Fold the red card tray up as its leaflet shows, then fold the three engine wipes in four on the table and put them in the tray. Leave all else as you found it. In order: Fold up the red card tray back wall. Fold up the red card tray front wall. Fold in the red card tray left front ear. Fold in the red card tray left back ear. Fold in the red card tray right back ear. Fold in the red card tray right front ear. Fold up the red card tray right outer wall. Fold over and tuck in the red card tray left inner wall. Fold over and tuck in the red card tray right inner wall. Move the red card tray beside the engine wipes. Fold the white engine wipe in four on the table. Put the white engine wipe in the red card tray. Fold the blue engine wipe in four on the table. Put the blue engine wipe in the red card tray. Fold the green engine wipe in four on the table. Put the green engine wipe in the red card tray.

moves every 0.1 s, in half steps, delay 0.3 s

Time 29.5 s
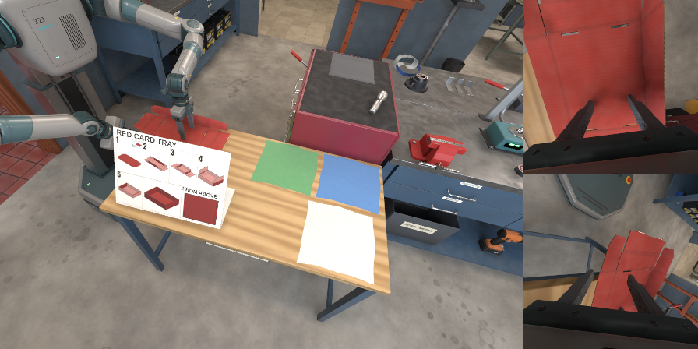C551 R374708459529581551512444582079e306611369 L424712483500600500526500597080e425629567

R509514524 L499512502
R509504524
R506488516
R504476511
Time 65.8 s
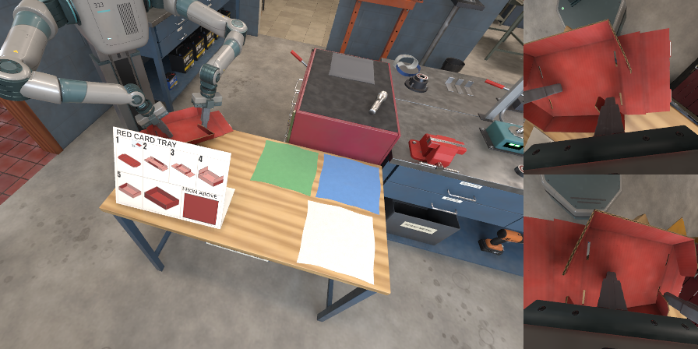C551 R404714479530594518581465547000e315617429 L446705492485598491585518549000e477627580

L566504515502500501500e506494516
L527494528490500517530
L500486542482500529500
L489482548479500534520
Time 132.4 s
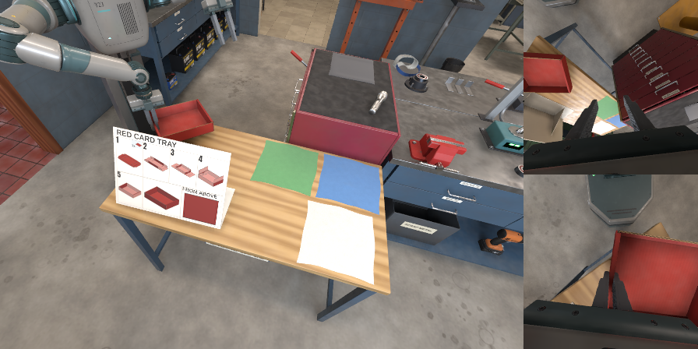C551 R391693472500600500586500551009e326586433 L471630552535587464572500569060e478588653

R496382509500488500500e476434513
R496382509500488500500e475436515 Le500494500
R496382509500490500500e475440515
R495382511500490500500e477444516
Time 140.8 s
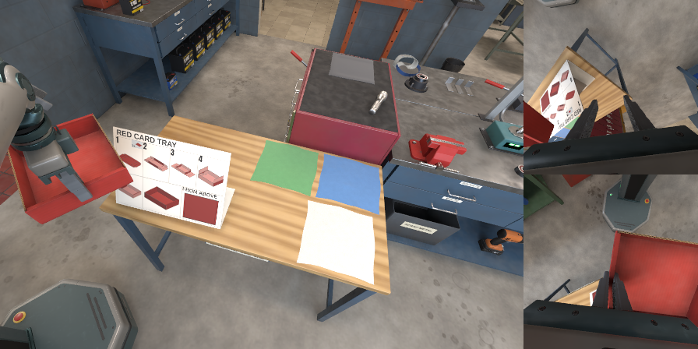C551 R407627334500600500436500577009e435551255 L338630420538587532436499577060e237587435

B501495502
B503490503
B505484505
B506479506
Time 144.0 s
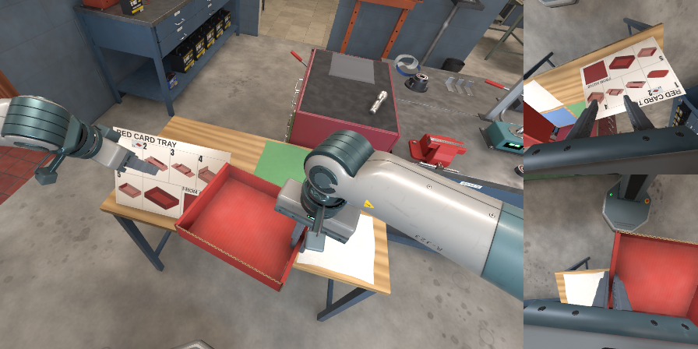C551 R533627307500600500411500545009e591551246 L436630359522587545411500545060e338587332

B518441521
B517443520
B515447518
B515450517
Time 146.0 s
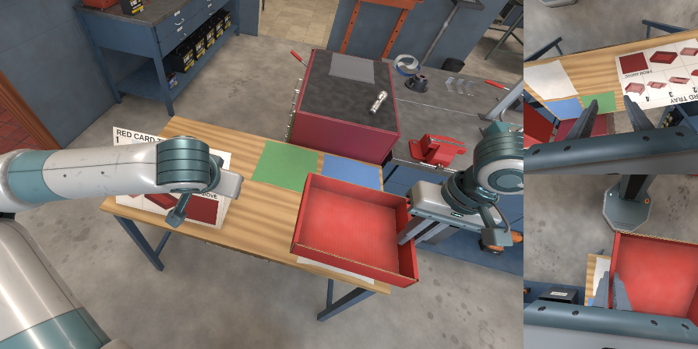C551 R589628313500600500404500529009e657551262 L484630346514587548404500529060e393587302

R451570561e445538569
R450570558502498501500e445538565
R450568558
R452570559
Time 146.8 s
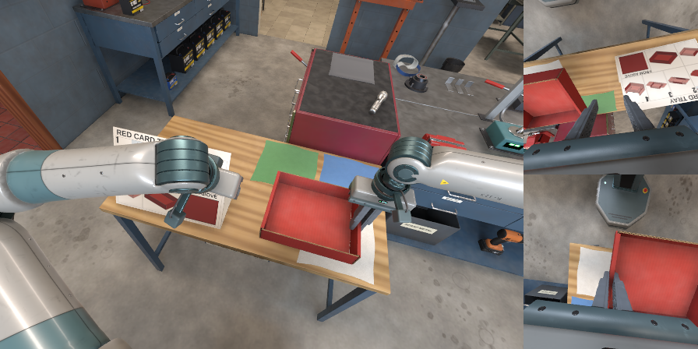C551 R572652334501600499404501527009e638565285 L484630346514587548404500529060e393587302

R454576551e441558545
R455580545502498501500e440560543
R459586536e445564538
R460590528
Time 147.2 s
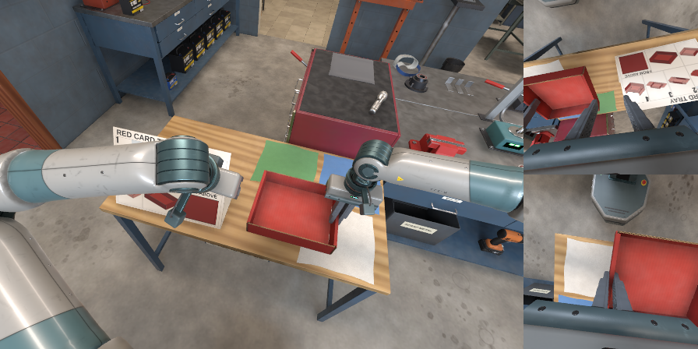C551 R563665344501600500403501526009e628574294 L484630346514587548404500529060e393587302

R465594523
R463594522
R464596521
R461596517
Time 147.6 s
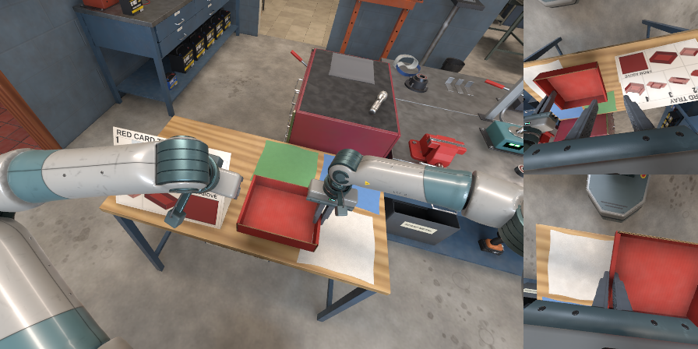C551 R556681350500600499403501525009e619585300 L484630346514587548404500529060e393587302

R460596514
R462592511
R471572506
R484548501
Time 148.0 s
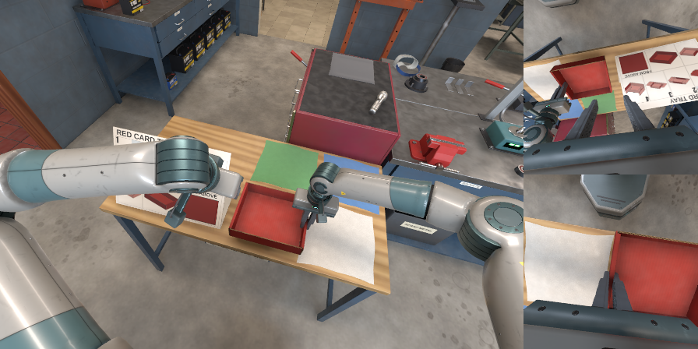C551 R550698354501600499403501525009e610598304 L484630346514587548404500529060e393587302

R494526499
R499516497
hold
hold
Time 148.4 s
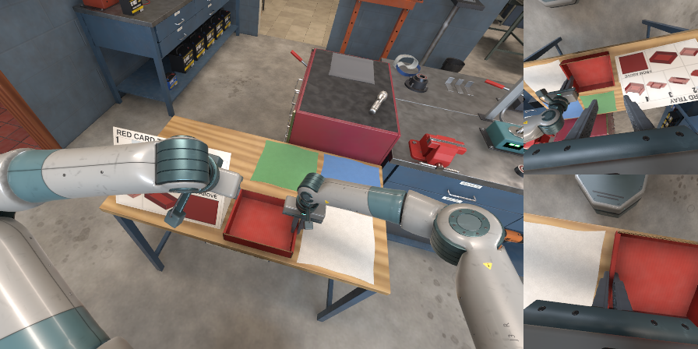C551 R546708355501600500403501526009e605606305 L484630346514587548404500529060e393587302

hold
R501498498500500500519
hold
R501498498
hold
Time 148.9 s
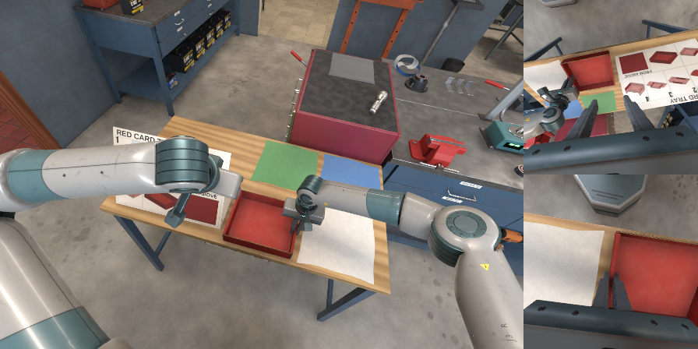C551 R546709355500600500403500525009e605607305 L484630346514587548404500529060e393587302

R501490498503500499504e496490500 L505500498499502502500
R502454496e500466500 L521510503497512507500
R506418496500502500503e511442496 L540524510491524514497
R528416493500514500500e533444491 L553534514490534517500
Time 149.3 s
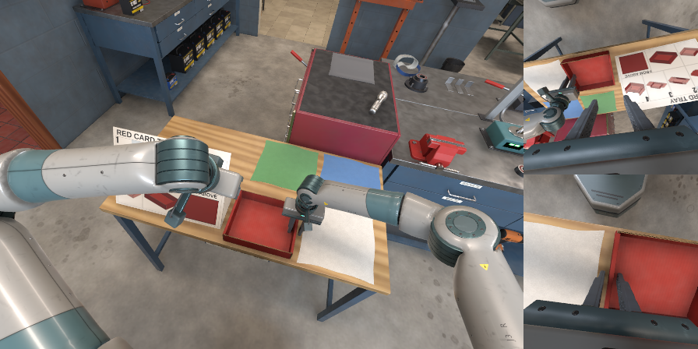C551 R546709355500600500403500525032e605606305 L484630346514587548404500529060e393587302

R552440489499528502504e547458489 L559538515489538519500
R569464484500540500500 L559536515489538519500
R577472483500544500503 L559536515489538519500
R577474483500544500500 L558536514489538519500
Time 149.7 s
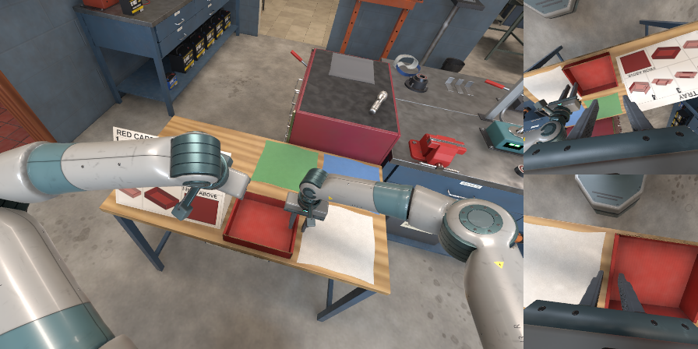C551 R548698355500600501404500529039e610597304 L491634348514590542410494542057e400586310

R577478483499544502500 L558536514489538519500
R574486484499542502500 L558536514491538520500
R573494486498544499500 L559538516491540520500
R570502487498544499500 L564544515490540517500
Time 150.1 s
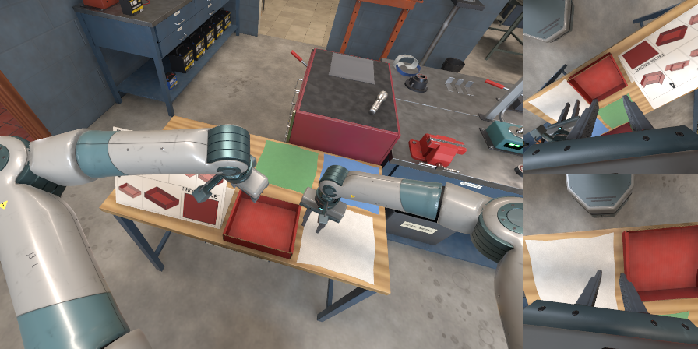C551 R561693353500600501415500553042e621591300 L501641351511594532423488563057e411586319

R570508488500544500504e541498484 L568550514491540515497
R569512490500542500500e542500482 L574558513490540513500
R569512490500542500500e539502483 L576562512490542511500
R568512488500542500500e540502481 L579564511491542509500
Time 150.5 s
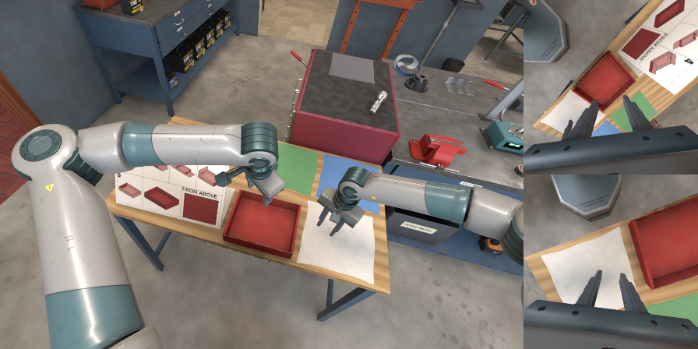C551 R573693350500600500432500573042e630590297 L511648354507597523441485580057e424587327

R568512488500544500500e540506481 L581564511492542507500
R567512489500544500500e538504480 L581564511492542507500
R567512489500544500503e539506478 L581566511492542507500
R569514490500544500500e536506479 L581566511492544507500
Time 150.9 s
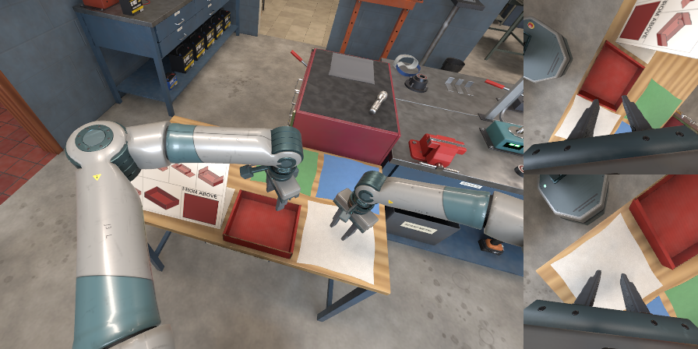C551 R584695349500600500452500588046e638589293 L524659357505599515464487592054e438592334

R569514490500544500500 L579568511491542509500
R569512490500544500500 L578576508492540507500e597544519
R567512489500542500500 L575586504493538506500e594552516
R567512489500542500500 L570598502494534504500e584556509
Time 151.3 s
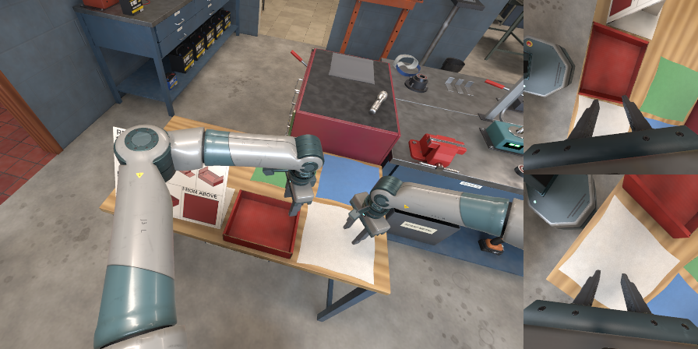C551 R596698348500600500477500597049e644589289 L538671359503600509490492599054e454598339

R565512489500542500503e538518476 L564604499495530502497
R567514489500544500500e538524476 L561606498495526502500
R562512490500542500500 L556602498495524502500
R545508493500530500500 L541570497497518501500
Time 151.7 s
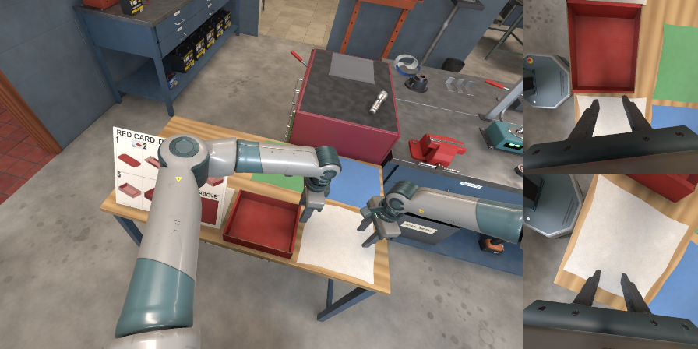C551 R608700346500600500503500600049e651590285 L551686360500600503512497599054e470607341

L519536498
hold
hold
hold
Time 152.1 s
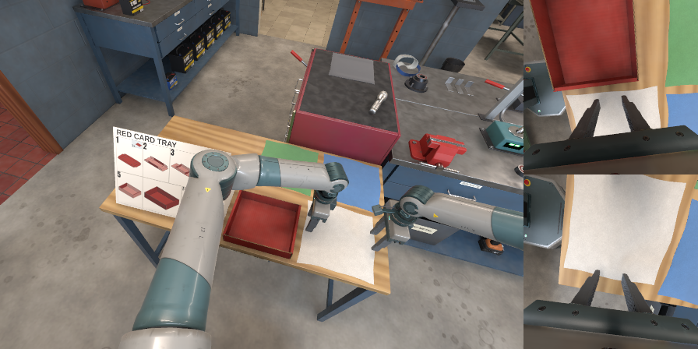C551 R618703345500600500525500597052e656592281 L560702360499600499525501597051e480615341

hold
hold
hold
hold
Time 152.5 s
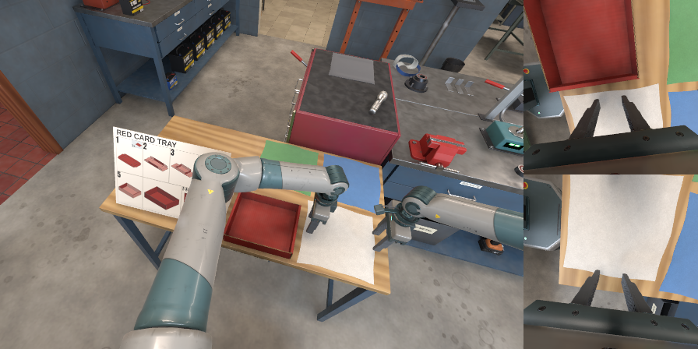C551 R618702345500600500526500597052e656592281 L560703360499600500526500597051e479616341

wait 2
R498498499 L498498499
R497498501 L497498501
hold
L498498499
hold
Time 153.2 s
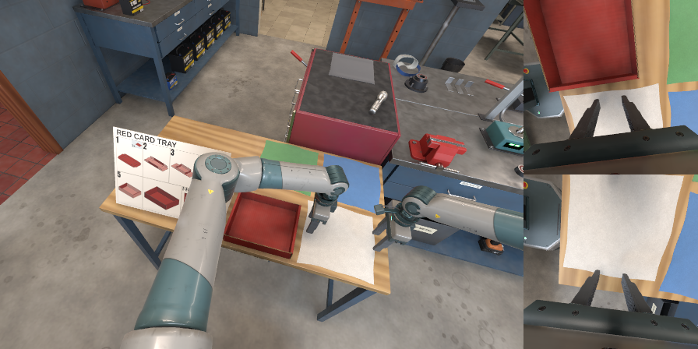C551 R618703345500600500526500597052e656592281 L560703360499600500526500597051e479616341

hold
R499528497 L498528499501500498500
R501558498e498562508 L500556500
R501568498e498572508 L497566501
R501554498e500560504 L499552502
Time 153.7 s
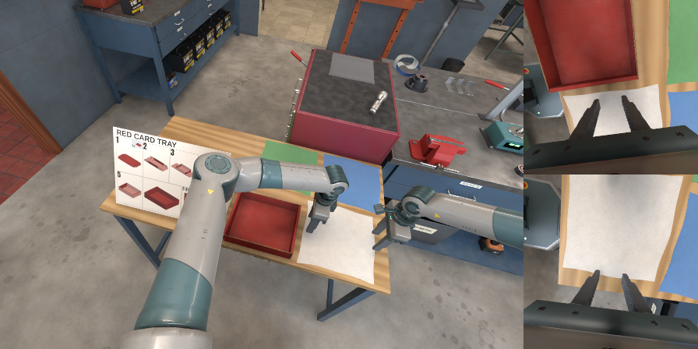C551 R618703345500600500526500597052e656593282 L560703360500600500526500597051e479616341

R501532498e498536504 L500532500
R500520496e496524505 L499518497
Re496514503
hold
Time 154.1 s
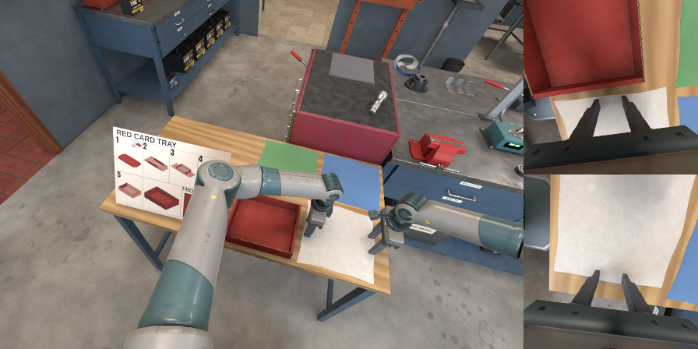C551 R618714345500600500526500597052e656602282 L560714361500600500526500597051e480622340

R498500499 L498502499
hold
hold
R498500499500500500493 L498502499500500500493
R498502499
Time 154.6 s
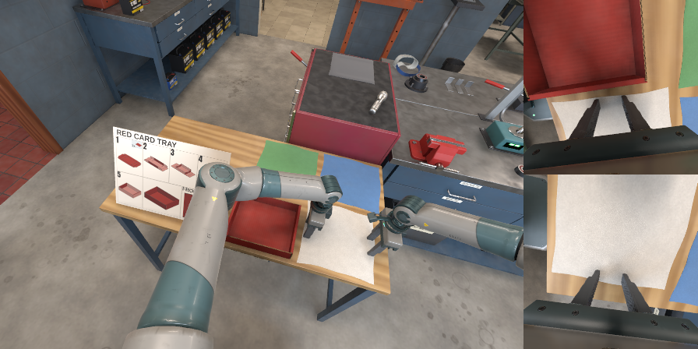C551 R618715345500600500526500597052e656603282 L560715361500600500526500597051e480623340

hold
hold
R498502499500500500492 L498502499501498498492
hold
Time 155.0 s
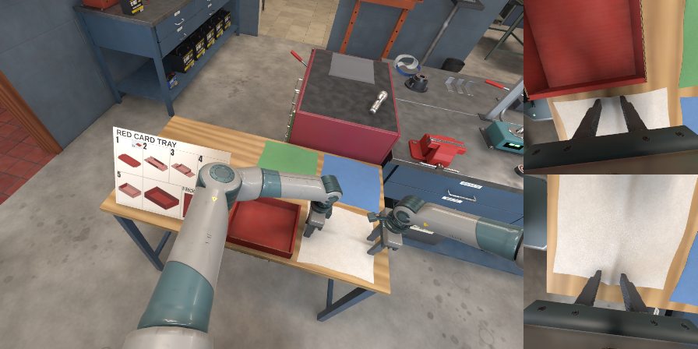C551 R618715345500600500526500597045e656603283 L560715361500600500526500597044e481623340

L498502499500500500500
hold
hold
hold
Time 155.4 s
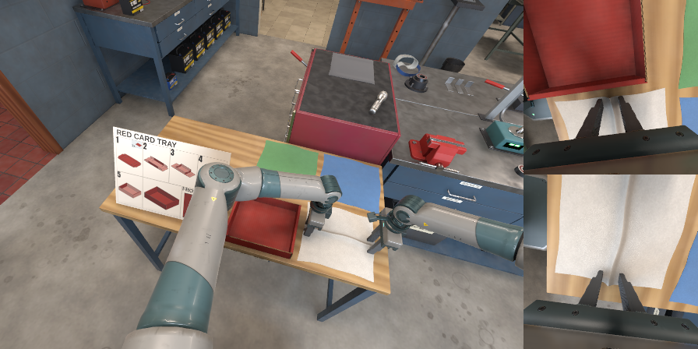C551 R618715345500600500526500597037e656603283 L560715361501600500525500597036e480623340

R498502499502500501492 L499502497500500500492
hold
hold
hold
R499502497500500500492 L498502499500500500492
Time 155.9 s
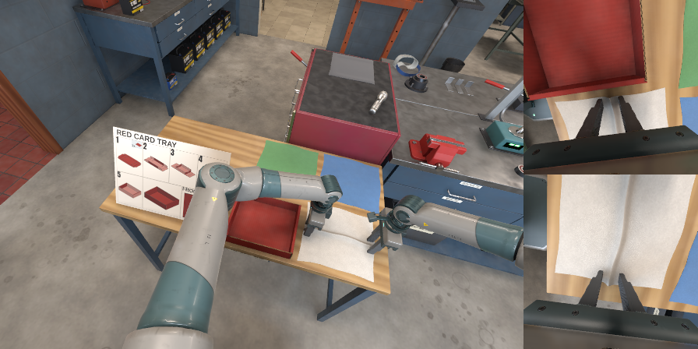C551 R618715345500600500526500597029e656603282 L560715361500600500526500597028e481623340

hold
R499502497501500498492 L498502499500500500492
hold
hold
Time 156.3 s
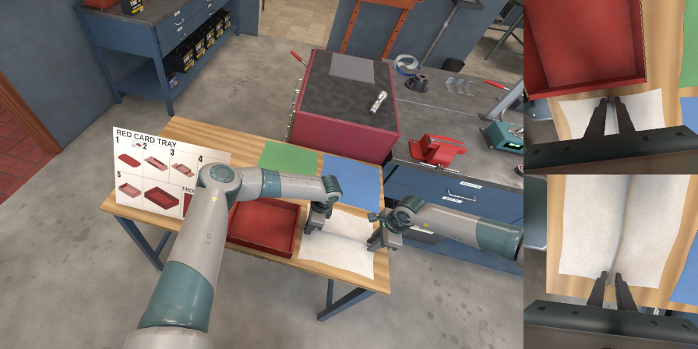C551 R618715345500600500526500597021e656603282 L560715361500600500526500597020e481623340

hold
R499502497500500500495 L499502497501500498495
hold
hold
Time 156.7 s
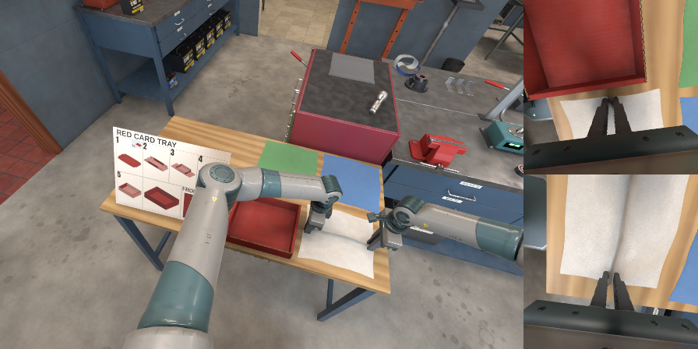C551 R618715345500600501526499597013e656603283 L560715361500600500526500597013e481623340

hold
R498502499500500500495 L498502499500498500495
hold
hold
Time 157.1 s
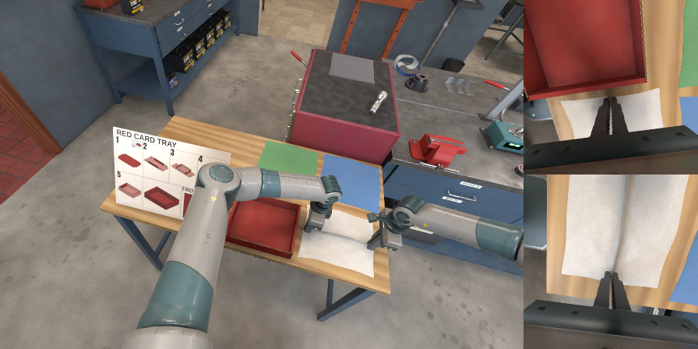C551 R618715345500600500526499597006e656603282 L560715361501600500526499597006e480623340

hold
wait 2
R499490497 L499490497
R501476498 L499476497
R502454501 L500456500
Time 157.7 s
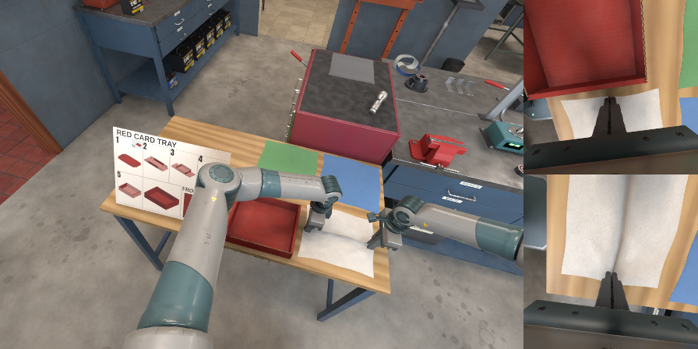C551 R618715345500600500526500597002e656603283 L560715361501600500525500597002e480623340

R502436501 L501438503
R504426506 L504428506
R509424513 L509424513
R515424525503500499500 L515424525503500499500e516458503
